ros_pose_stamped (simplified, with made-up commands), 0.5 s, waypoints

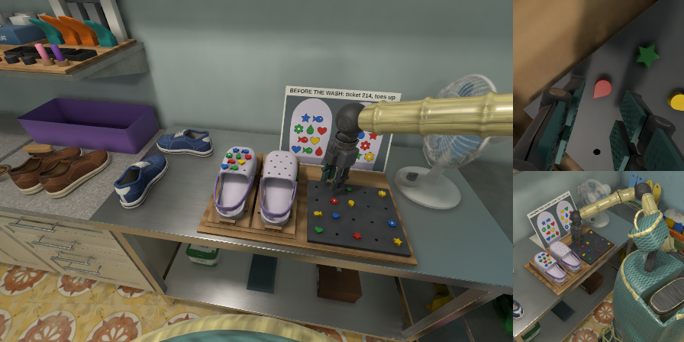R 734 9 74, 0 0 -100, -66 -75 0, 35. Base. Camera 127 32 614, 68 29 -67, 39 -92 0
pose: {position: {x: 0.7340, y: 0.0088, z: 0.0744}, orientation: {x: -0.935, y: 0.354, z: 0.000, w: 0.001}}
gripper: {position: 0.0350}
base: {forward: 0.0000, left: 0.0000, turn_left: 0.000}

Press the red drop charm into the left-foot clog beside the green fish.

pose: {position: {x: 0.7320, y: 0.0103, z: 0.0462}, orientation: {x: -0.932, y: 0.361, z: 0.001, w: 0.000}}
base: {forward: 0.0001, left: 0.0000, turn_left: 0.001}
